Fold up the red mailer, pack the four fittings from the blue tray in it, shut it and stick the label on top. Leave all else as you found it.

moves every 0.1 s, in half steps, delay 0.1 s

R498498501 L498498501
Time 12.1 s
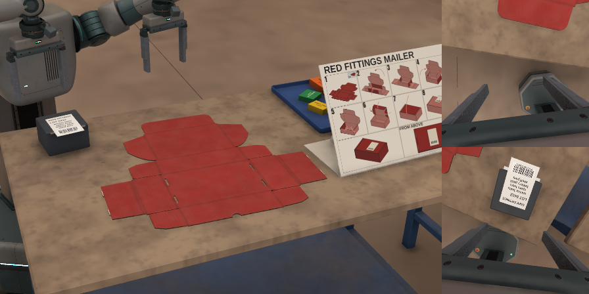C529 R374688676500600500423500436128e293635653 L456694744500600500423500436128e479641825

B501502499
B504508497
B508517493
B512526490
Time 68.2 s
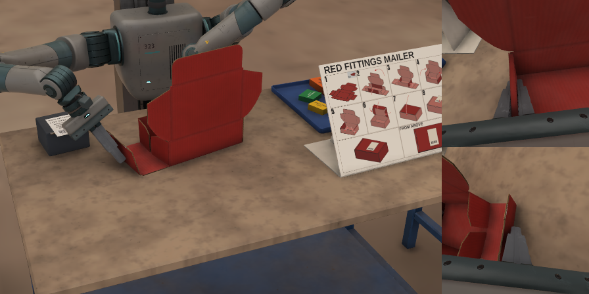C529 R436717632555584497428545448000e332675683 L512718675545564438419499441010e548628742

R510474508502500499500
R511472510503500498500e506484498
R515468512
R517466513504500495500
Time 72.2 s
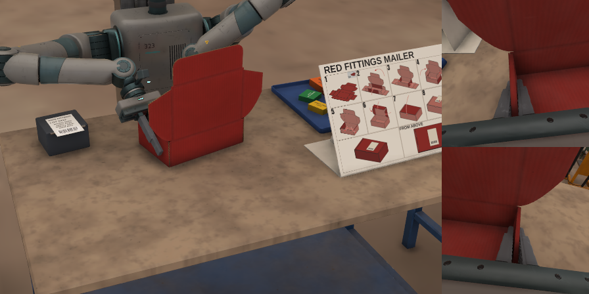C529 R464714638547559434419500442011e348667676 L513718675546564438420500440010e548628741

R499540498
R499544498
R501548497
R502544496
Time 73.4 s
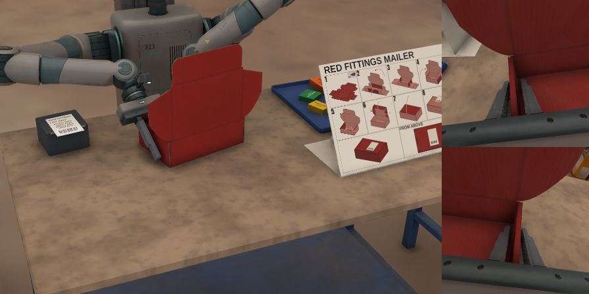C529 R464716638546563437419500441026e349666676 L514716673546562437419500441026e548627742

R500480504
hold
hold
hold
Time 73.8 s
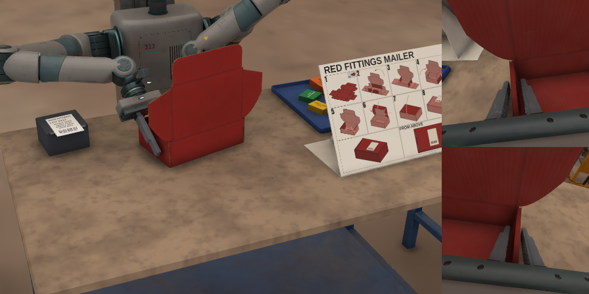C529 R464713638547560436419500441026e348665676 L513713674547560436419500441026e547625743

hold
hold
L502500503
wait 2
R499496503 L502496503
R499486503e502488499 L502486503e499486498
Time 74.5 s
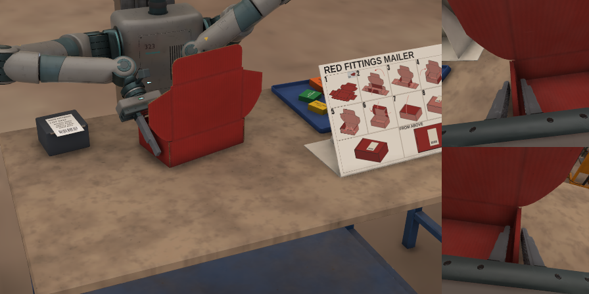C529 R464713638547560435419500441026e348665676 L514713674547560435419500441026e547625743

R499468503e502472499 L501470502e499470498
R502450503e502454499 L501452502e499454498
R502438503e502446499 L501438502e501446502
R502434503e503442501 L502432503e502442503
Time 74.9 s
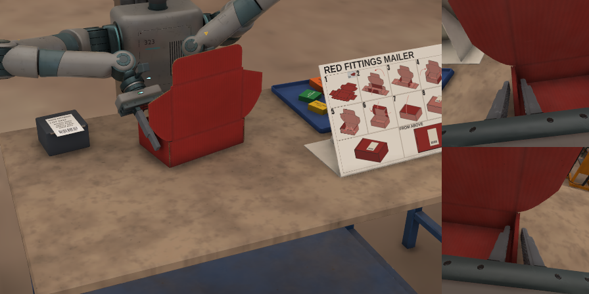C529 R464708638547560435419500441026e348661676 L514708674547560435419500441026e547621743

R501436502e502444499 L502436503e503444501
R501440502e502444499 L500442504e501448497
R501442502e502446499 L499444503e501448497
R501446502e502448499 L499448503e500450496
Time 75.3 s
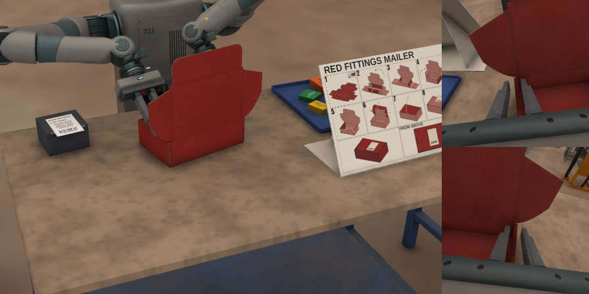C529 R464697638547560435419500441026e348651676 L514697674547560435419500441026e547611744

R501444502e502448499 L501446502e501450497
R499446503e502450499 L501448502e501452497
R499448503e502452499 L501448502e501452497
R500456504e502456496 L502456503e500456493
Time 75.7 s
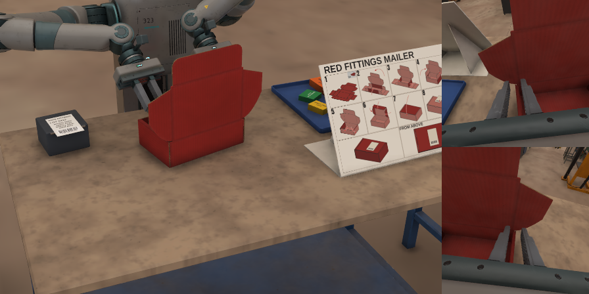C529 R464688638547560435419500441026e348642676 L514688674547560435419500441026e547601744

R502470503e504466495 L502470503e499468491
Le499486491
L501496502
hold
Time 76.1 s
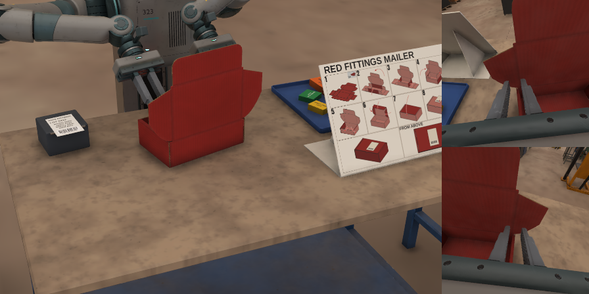C529 R464683638547560435419500441026e348635676 L514684674547560436419500441026e547595743

hold
hold
hold
R465488479516500514500 L536506534512504507500
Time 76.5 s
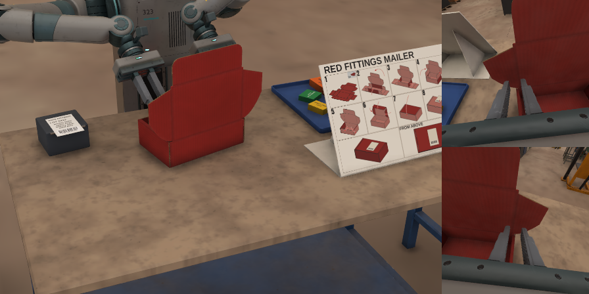C529 R464683638547560435419500441026e348635676 L514683674547560435419500441026e547595743

R430478457532500525511 L575516566520506513503
R403462436549500535500e476464522 L607524590529508519500e655514612
R400454436559500541529e507468507 L616528597531510523505e657524630
R401454438560498542500 L612526590531510523500e642530637
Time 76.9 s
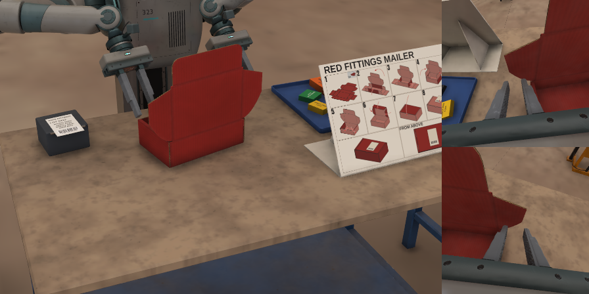C529 R453680630537577448419499442050e344631679 L526686684540570441417501444032e561596753

R404454438560498542500 L609524582532508520500
R410456444556498540540 L604522574530508517504
R417458448550500537540 L596520565527506516500
R423462454546500535516 L590516556524506515500
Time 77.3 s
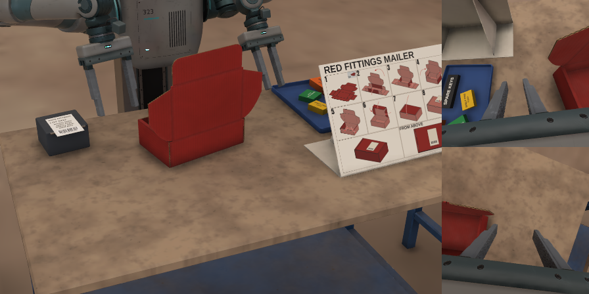C529 R436673619516596479420501440095e352625677 L544691697528584453414500449036e584601776

R433468462538500530500 L594516554526506514503e572572591
R456478476 L609518559529508515500
R480490491510500512500 L625522562534508516504
L635524563535510518500e552586581
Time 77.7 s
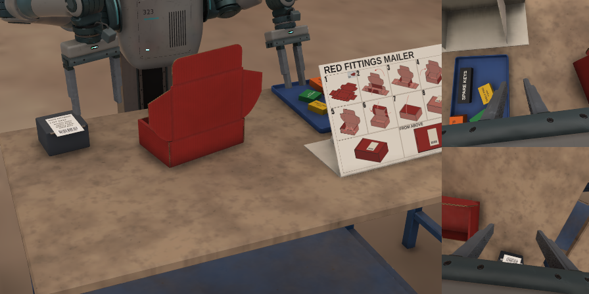C529 R426668612502600500420502440100e368621674 L561694706518592466412500452043e597613794

L639522561537510517503e539578558
L641524554537510517500e527562535
L639528547536510515507e515540512
L626544538532508513500e509532492
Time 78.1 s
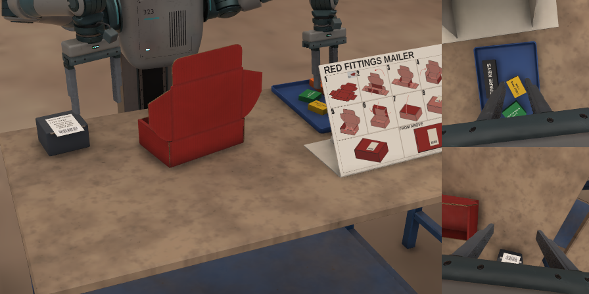C529 R426667613500600500420500440100e370620673 L585698716506599486410499457053e605626807

L599552529525508510500e506528480
R497498502 L561540518517504504500
L526518507507502500500
hold
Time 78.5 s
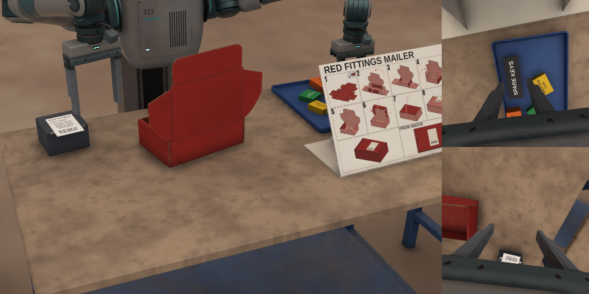C529 R427668612500600500420500440100e370620673 L601706721499600500408499461053e606631807

hold
hold
hold
hold
R497500502 L497496499
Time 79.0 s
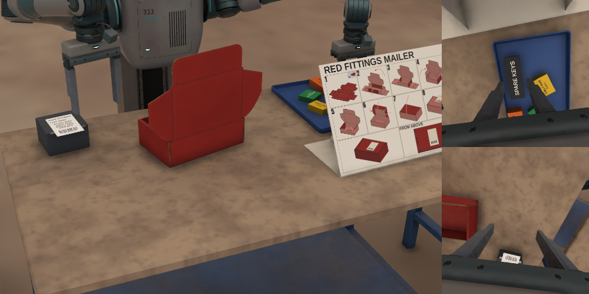C529 R426668612500600500420500440100e370620673 L601706721500600500408500461053e606631806

R496500500
hold
L497498499
hold
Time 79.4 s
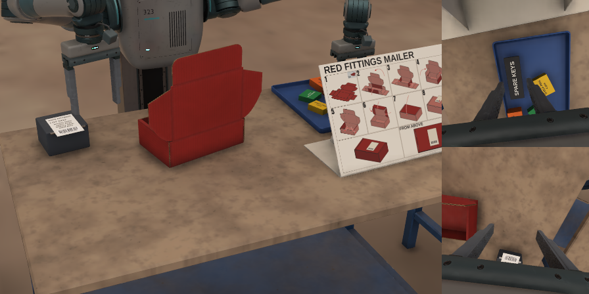C529 R426668612500600500420500440100e369621673 L601706721500600500408500461053e606631806

hold
L499530506e507528496
L500560507e511544498
L501578509e511548495
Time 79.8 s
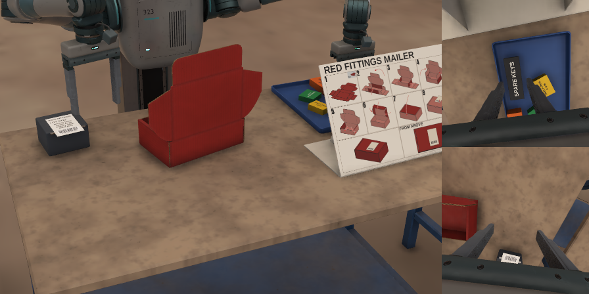C529 R426668612500600500420500440100e370621673 L601708721500600500408500461053e606632806

L502570503e506532491
L501544502
L498520501499500498494
hold
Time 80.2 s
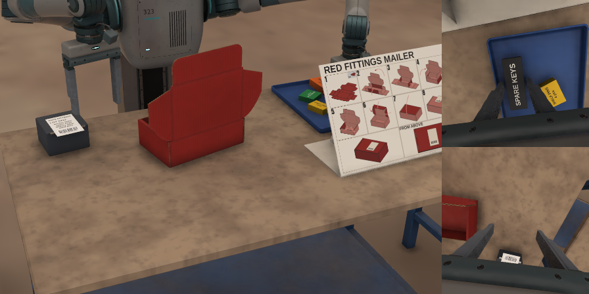C529 R426668612500600500420500440100e369621673 L602719721500600500408500461053e608638805

hold
L499496503500500500494
hold
L499498503500500500495
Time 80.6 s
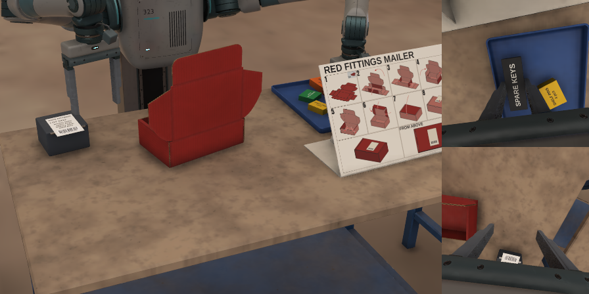C529 R426668612500600500420500440100e369621673 L601720721500600500408500461042e608639806

L498498501
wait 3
L498496501
L498484501
L497464502
L490422506497500499500
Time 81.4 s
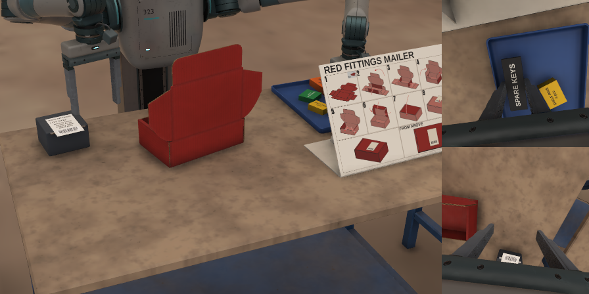C529 R426668612500600500420500440100e369621673 L601719721500600500408500461041e608639806

L477386512494498499500
L446378523486496497500e495464544
L410392529478492495500
L378420516468492494500
